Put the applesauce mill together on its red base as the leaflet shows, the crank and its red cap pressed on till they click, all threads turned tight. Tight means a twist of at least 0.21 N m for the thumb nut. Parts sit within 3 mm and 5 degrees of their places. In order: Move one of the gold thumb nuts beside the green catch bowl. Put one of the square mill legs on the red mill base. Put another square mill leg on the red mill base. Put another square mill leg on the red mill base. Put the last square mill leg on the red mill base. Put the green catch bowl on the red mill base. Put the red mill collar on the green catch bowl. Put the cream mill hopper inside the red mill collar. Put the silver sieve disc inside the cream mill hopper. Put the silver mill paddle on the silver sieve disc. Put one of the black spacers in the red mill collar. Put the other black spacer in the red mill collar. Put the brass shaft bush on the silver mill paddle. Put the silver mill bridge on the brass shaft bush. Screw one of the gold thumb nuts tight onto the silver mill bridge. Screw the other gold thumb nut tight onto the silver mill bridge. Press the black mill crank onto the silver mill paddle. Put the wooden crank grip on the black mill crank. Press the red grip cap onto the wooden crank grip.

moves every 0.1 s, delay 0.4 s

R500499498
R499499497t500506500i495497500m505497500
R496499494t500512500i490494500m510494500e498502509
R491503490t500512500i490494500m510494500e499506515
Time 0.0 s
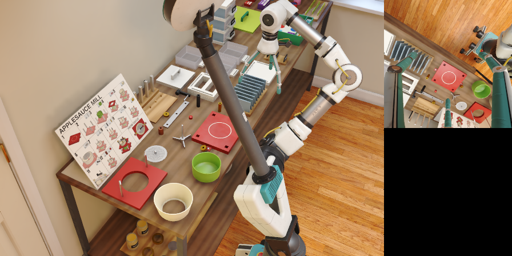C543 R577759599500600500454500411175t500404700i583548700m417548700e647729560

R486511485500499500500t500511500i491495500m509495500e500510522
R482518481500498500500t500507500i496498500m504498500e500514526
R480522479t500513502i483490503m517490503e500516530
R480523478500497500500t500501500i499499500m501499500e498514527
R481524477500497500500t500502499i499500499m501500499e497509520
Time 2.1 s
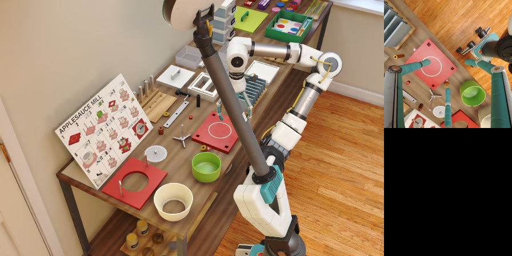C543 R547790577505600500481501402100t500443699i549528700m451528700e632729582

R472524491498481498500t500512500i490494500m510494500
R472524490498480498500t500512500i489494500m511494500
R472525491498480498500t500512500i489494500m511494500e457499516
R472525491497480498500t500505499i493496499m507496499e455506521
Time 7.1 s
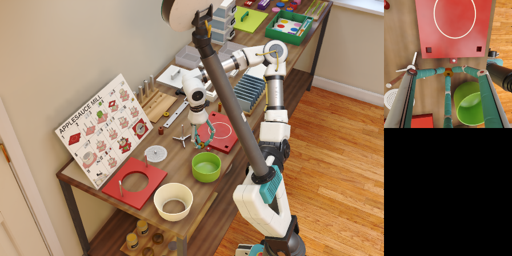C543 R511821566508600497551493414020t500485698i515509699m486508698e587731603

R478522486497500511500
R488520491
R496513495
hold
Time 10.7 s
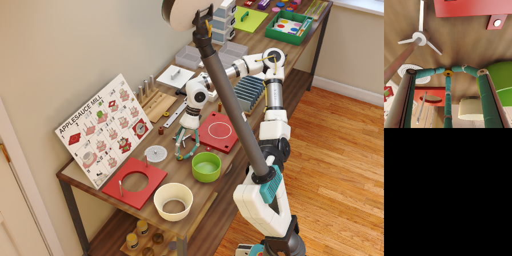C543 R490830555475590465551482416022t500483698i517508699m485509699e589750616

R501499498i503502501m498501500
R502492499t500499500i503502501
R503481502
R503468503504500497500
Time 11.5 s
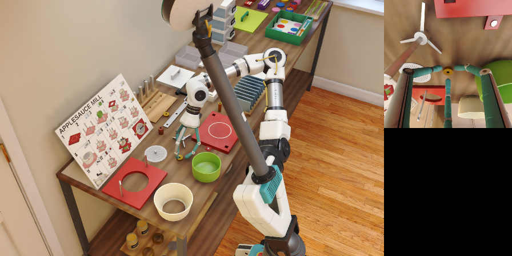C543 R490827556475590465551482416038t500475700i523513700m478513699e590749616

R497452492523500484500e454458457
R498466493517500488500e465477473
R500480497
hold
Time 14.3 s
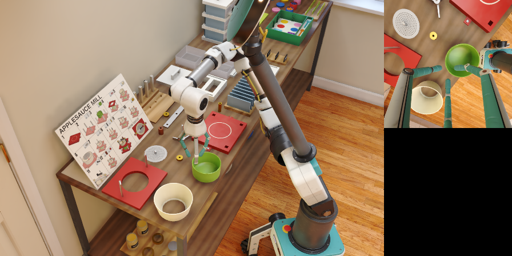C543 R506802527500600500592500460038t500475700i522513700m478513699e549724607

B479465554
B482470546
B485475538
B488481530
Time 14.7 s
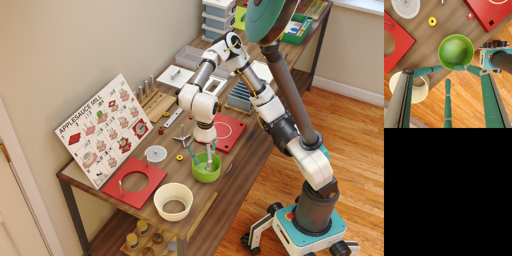C543 R515802521500600500598500480038t500475700i522513700m478513699e540724607

B491487521
B495493511
hold
hold
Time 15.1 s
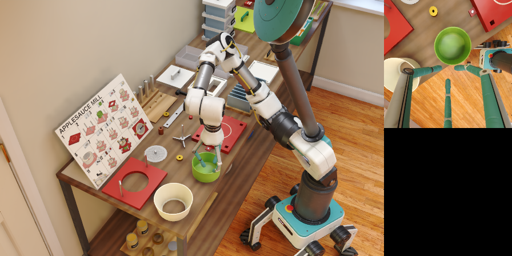C543 R521802517500600500600500493038t500475700i522513700m478513699e534724606

hold
hold
hold
R500484501e492507502
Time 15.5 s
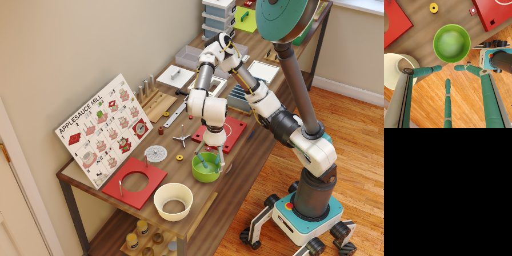C543 R523802516500600500600500496038t500475700i522513700m478513699e532724605

R499468503e488512503
R494452509500499500500e488513507
R488443518e494509511
R481442529500498501500e501506517
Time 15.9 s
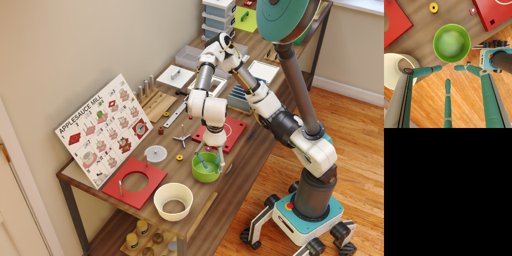C543 R523802516500600500600500496038t500475700i522513700m478513699e532724605

R477444538500498501500e505504522
R472452546500497501500e508504527
R469459551500496501500
R467466555500496501500
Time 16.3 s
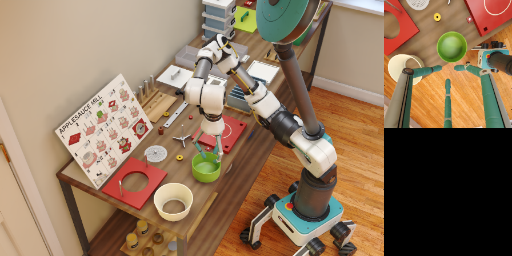C543 R520788520500600500600500497038t500475700i522513700m478513699e530727608

R466471558500495502500
R464477559501495502500
R464481561501494502500e512508528
R464484561501494502500e519501526
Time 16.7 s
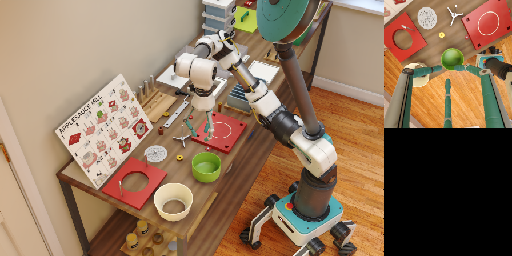C543 R511773534499600499600501500038t500475700i522513700m478513699e532728616

R464487562500493503500e524497525
R464490562500492503500e524497522
R463493562500491503500e520499520
R462496562500490504500e515502517
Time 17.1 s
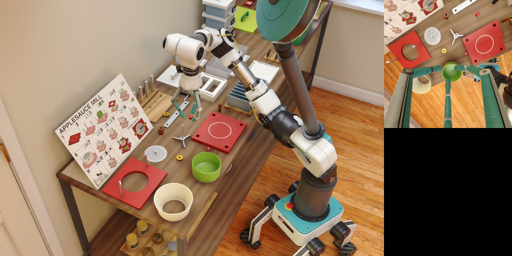C543 R500766550498600499600502505038t500475700i522513700m478513699e535731626

R462498563500489504500e512503515
R462501563501488505500e507507514
R461503562501487505500t500503500i497498500m502499500e504506511
R461506561501486505500t500503499i496497498m504498499e499510511
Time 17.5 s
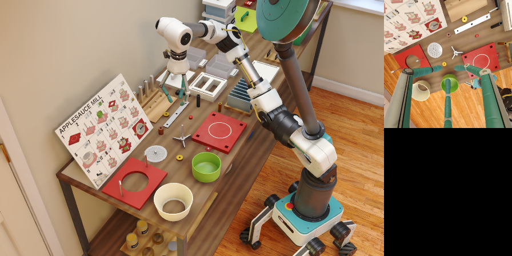C543 R486763573496600498599504515038t500475700i522513700m478513699e543730633

R461508561501485505500t500507498i490494497m509495498e497509509
R461511560501484505500t500501500i499499500m501500500e495511507
R460513559501484506500t500503500i496498500m503498500
R460517558502484506500t500498501i504502501m497502501
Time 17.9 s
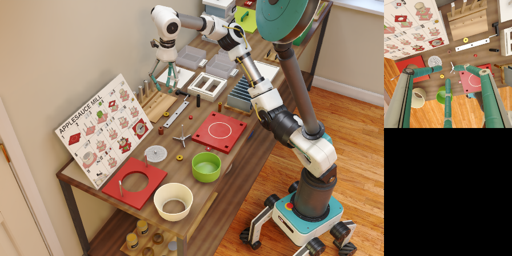C543 R473764593492600496596508528035t500477699i520512700m479512699e546732638

R459520556502484506500i503502501m498501501
R459525553502484506500i504502501
R459530549502484506500
R460538541502484506500
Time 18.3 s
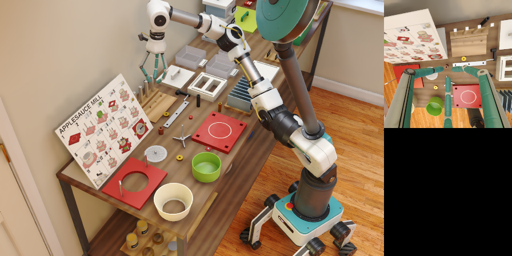C543 R462767609489599495590512542026t500480699i516509699m483510699e546735641

R463545532502486505500
R471550518502488505500
R480550506502490504500
R490542499501493503500
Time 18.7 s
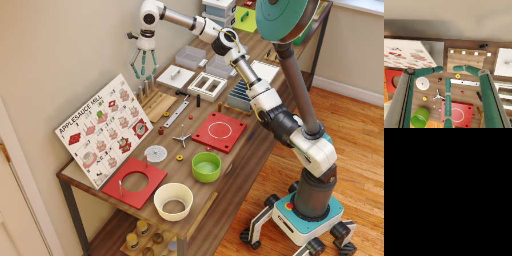C543 R446776628483598494579517559030t500479699i519511699m481511700e541741643

R496532497501496502500
R500519497
R501509498500499501500
hold
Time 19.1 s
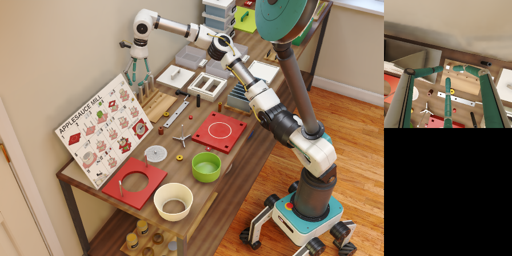C543 R436792634480598493570519569030t500479699i519511699m481511700e536749646

hold
hold
hold
hold
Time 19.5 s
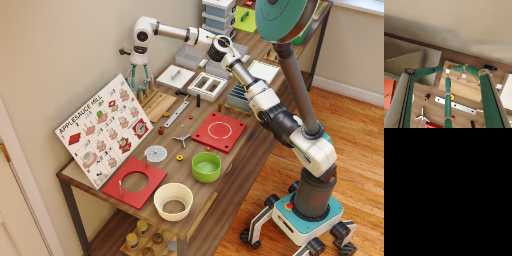C543 R435798634479597493567520571030t500479699i519511699m481511700e537753649

hold
hold
R503498499
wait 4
R502505499500501500500
R502512498500502501500
R502518498
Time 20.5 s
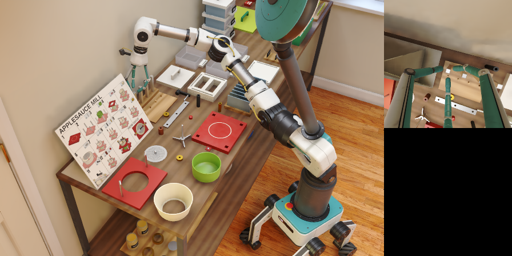C543 R435799633479597493567520571030t500479699i519511699m481511700e537754650

R501518499t500502500i498499500m503498500
R502513499t500504500i496498500m504497500
R502507499t500504500i496498500m505497500
Rt500504500i496498500m505497500
Rt500504500i496497500m505498500
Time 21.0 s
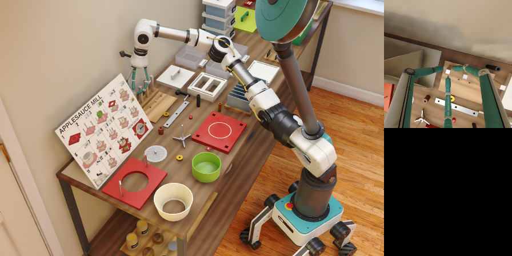C543 R435802633478597493568520570030t500479699i519511699m481511700e537755651

Rt500504500i496497500m505497500
R502499500t500504500i496497500m505497500
Rt500499500i499500499m501499499
Rt500504498i493497497m506497497
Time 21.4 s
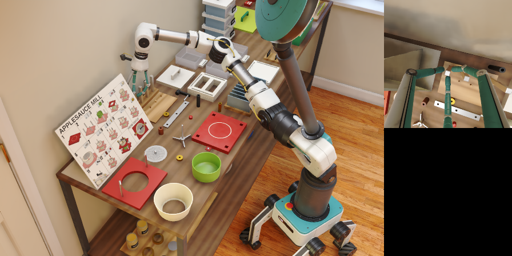C543 R435805633478597493568521570020t500483699i514508699m487507700e538757653

Rt500505498i492496497m507496497
hold
Rm507497498
hold
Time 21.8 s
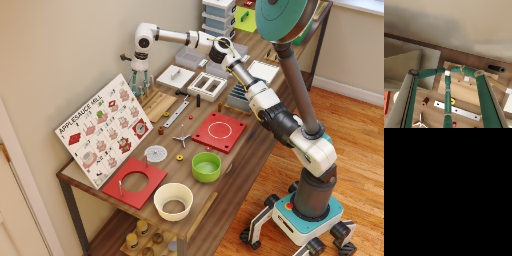C543 R435805633478597493568521570014t500486700i512507700m490506700e538758653

hold
hold
hold
hold
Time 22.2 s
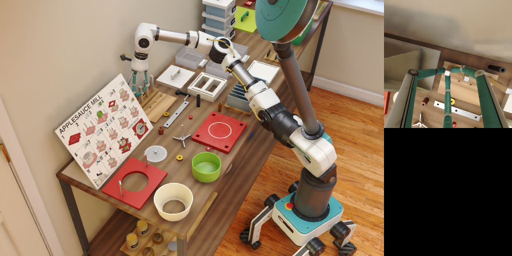C543 R435806633478597493568521570012t500487699i511506699m490505699e538758653

R508488502
R514479503
R521477499
R527481492e510502509
R538488481e514510516
R549492471501500499500
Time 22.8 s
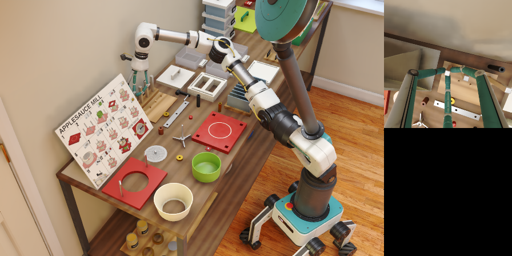C543 R436805634478597493568520570012t500487699i512506699m490505699e538757653

R559494463
R564494459
R566494458e524510517
R566493458e527500514
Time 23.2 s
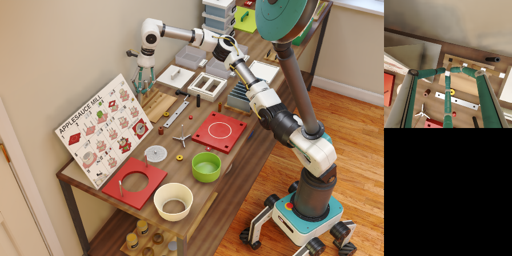C543 R444799631478597493568521570012t500487699i512506699m490505699e542757656

R566492459499499499500e527495511
R567491459
R566491459i493495497m508498497
R566490459
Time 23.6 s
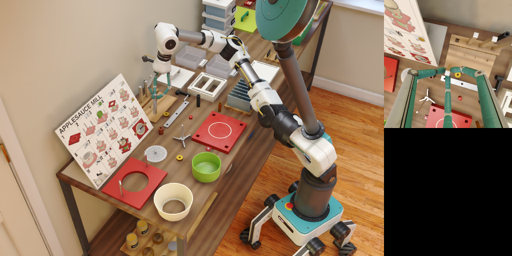C543 R461798620478597494568520570012t500487699i512506699m490505699e551762663

R566488460
R566487460
R566488460
R566490460
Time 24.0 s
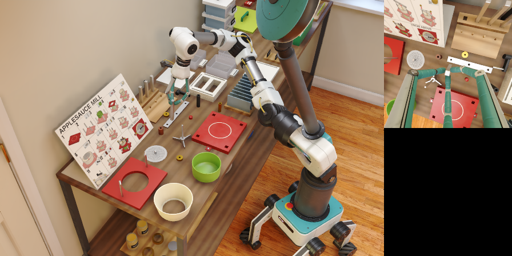C543 R484795605478597494568520570012t500487699i512506699m491505699e560759666

R566494460m506497498
R566499460500499500500
R565505459
R564509458
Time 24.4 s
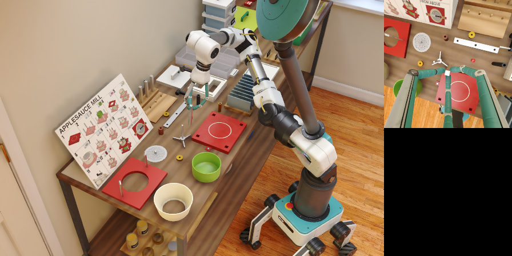C543 R502792594478597493568520570012t500487699i512506699m491506699e566755666

R559513460e508481489
R551515465e505483489
R536517475
R521516486
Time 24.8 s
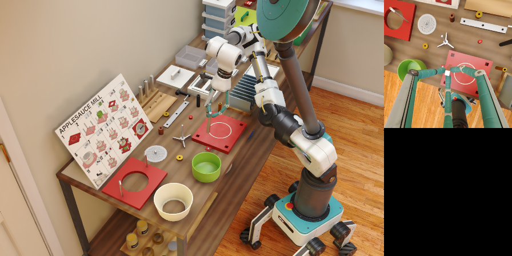C543 R525792579477597494567521571012t500487699i512506699m491505699e572747664

R511511494
Ri492497498
R502501499499500499500
hold
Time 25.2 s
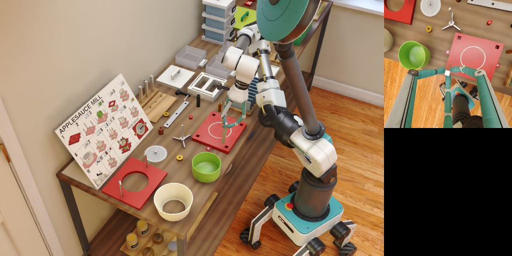C543 R540797569477597494567520571012t500487699i512506699m491505699e576740660

R501499499
hold
hold
hold
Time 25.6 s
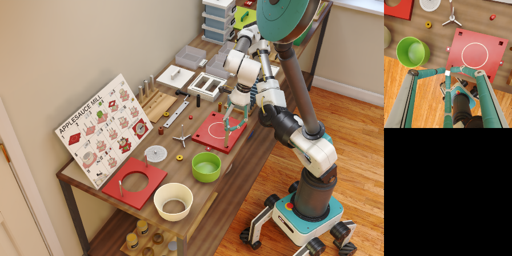C543 R541800568478597493567520571012t500487699i512506700m491506699e575740660

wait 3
R500499499
hold
Ri492496497m506497498
hold
hold
R501501499502502498500
R501504498504503497500
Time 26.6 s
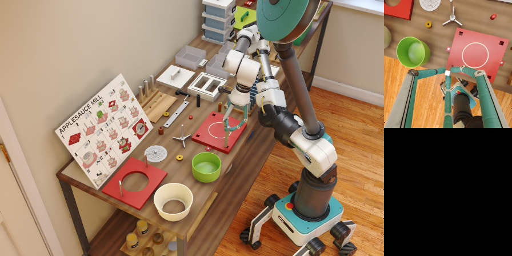C543 R541800568478597493568520571012t500487699i512506700m491506699e575740660

R501506498504503497500
R501508498
R502511499
R502513500
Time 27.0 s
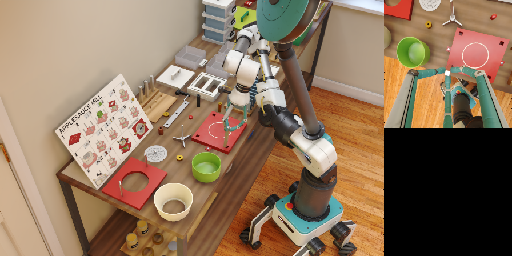C543 R541800568479597493568520571012t500487699i512506700m491505699e575739659

hold
R501507500
Rm505499498
hold
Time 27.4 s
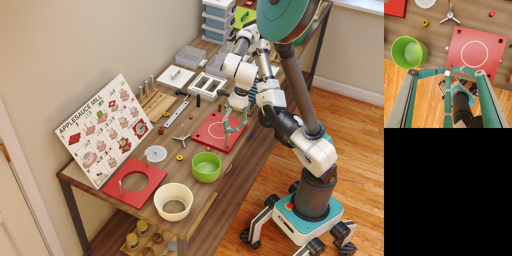C543 R541802567481598497570516570011t500487699i512506699m491505699e574736657

hold
R501495499
R502489499i492495497m504500500
R502484499
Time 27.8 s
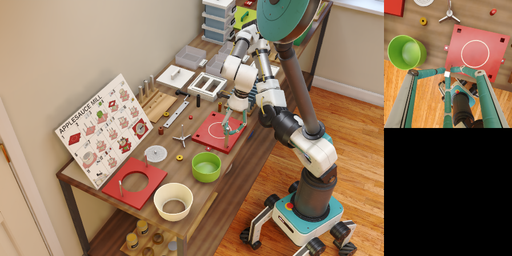C543 R541805568481598497570516569011t500487699i512506699m492504698e574737657

R502482500
R502486500t500502500i494495498m503500499
R501491500
hold
Ri493495497m503501499
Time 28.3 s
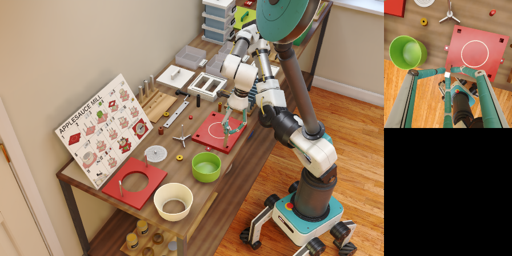C543 R541803567481598497570515569012t500487699i512507699m491505699e574736657

Rt500504499i492495497m504500499
Ri491494497m505500499
Ri492494497m505499499
hold
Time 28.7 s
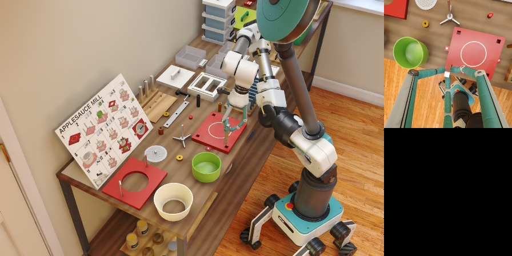C543 R541800568481598497570515569012t500486699i512506700m491505699e575736656

hold
R501502500499499497500
R501506500498499494500
R501508500498499494500
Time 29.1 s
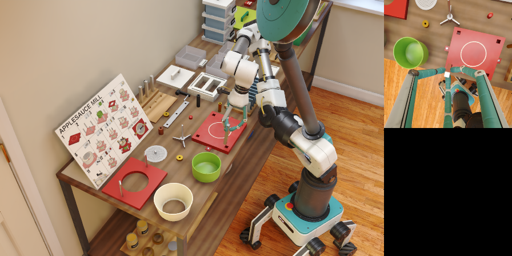C543 R541800568481598497570515569012t500487699i512506700m491505699e575736656

R501510500
R502511500
R502513500
R501510499
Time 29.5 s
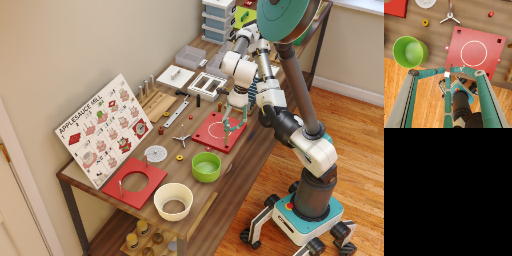C543 R541800567484599496570514570012t500487699i512506700m491505699e574737657

R501505499
Rt500505498i492495497m503499499
hold
hold
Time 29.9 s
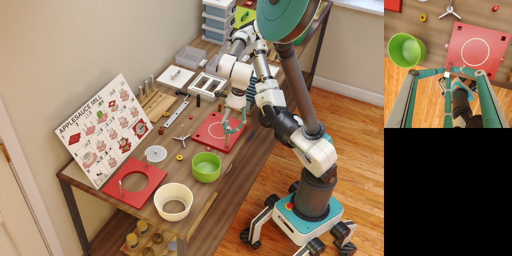C543 R541804568487599495570513570012t500487699i512506700m491505699e571739658

hold
Rt500503499i494497498m503499499
Rt500501500i498499500m501500500
Rt500499500i501500500m499500500
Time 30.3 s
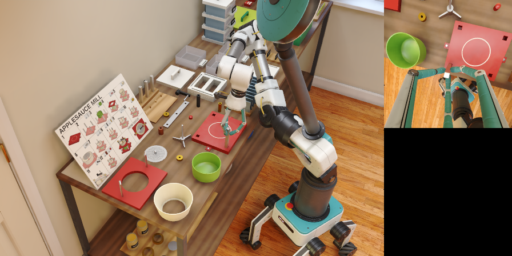C543 R541806567487599495570513570012t500487699i512506699m491506699e571739658

Rt500499500i501500500m499501500
Rt500498500i501501500m498501500
Rt500497500i502501500m498501500
Rt500494500i504503500m494504500
Ri504503500m493504500
Rm494503500
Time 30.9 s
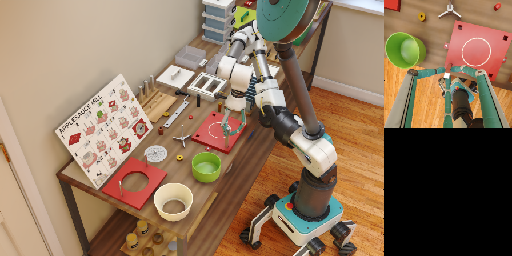C543 R541806567487599495570513570014t500486699i514506700m490506699e571739658

hold
R501497500
R501489500i500501500
R500480501
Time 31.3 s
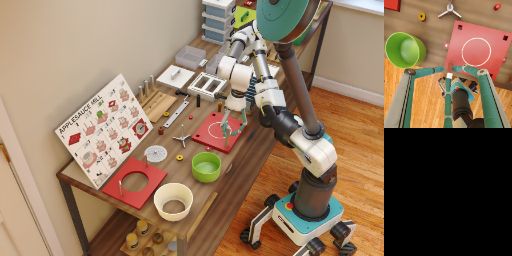C543 R541806568487599495570513570027t500479699i518510700m483510700e571739658

R496473510
R490472521
R480475536500501500500
R470479548500502500500e493541524
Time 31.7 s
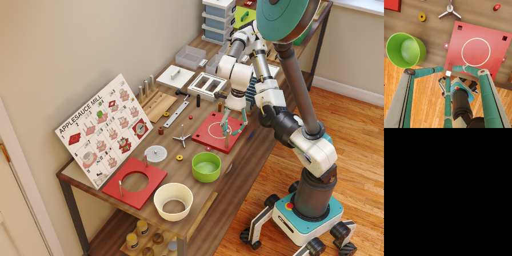C543 R541805568487599495570513570029t500479699i518510700m482511700e571739658

R462486554500503499500e500538523
R457492556500504499500e515524517
R454498555501505499500e524511511
R451502554501507500500e528498505
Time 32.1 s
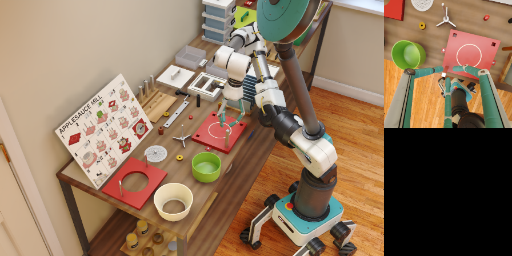C543 R537796575487599495571513570029t500479699i518511700m482511700e572743661

R449505553501508500500e518497502
R448507553501510499500e506500501
R447508552500512499500
R446508551500514499500
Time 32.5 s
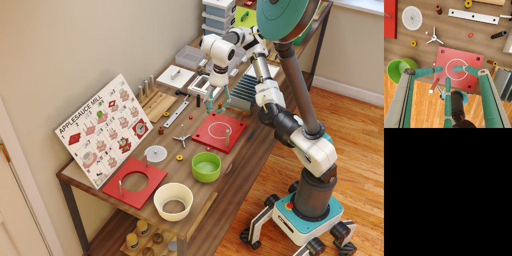C543 R523794592489599494574512566029t500479699i518511700m482511700e575753668

R446507551500516498500
R447505551501518498500
R447504551501521497500
R448503552501523497500
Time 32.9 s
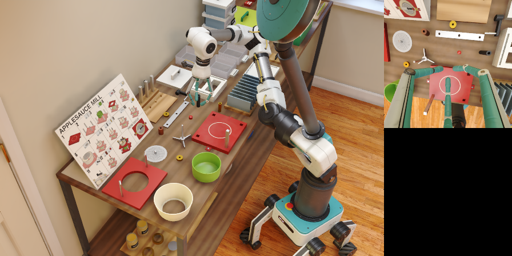C543 R506797609490599495581511558029t500479699i518511700m482511700e578752668

R449501552500525497500
R449500553500527497500
R450497554501528497500
R451496554502529497500
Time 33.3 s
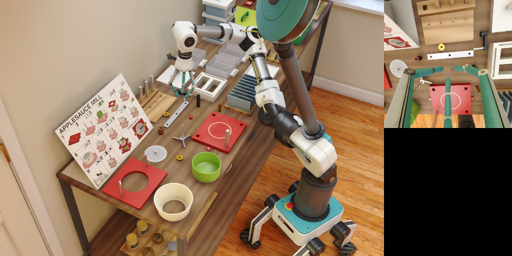C543 R489798625493600496591508540029t500479699i518511700m482511700e573752667

R452494555502529497500
R453492554502527498500
R458492551502523499500
R465493544502518499500
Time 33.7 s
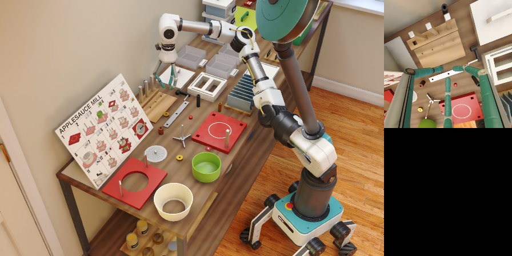C543 R473799642497600497599503512029t500479699i518511700m482511700e562750662

R477499530502512500500
R487504517
R496505507501503501500
hold
